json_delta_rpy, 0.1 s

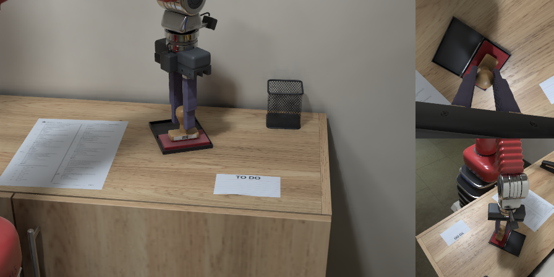R 390 541 58, 0 0 -100, 74 -68 0, 30. Camera 607 -764 706, -11 88 -46, 99 13 0

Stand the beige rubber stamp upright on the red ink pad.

{"arm": {"position": {"x": -0.3, "y": -0.3, "z": -0.3}, "grip": 0.54}}
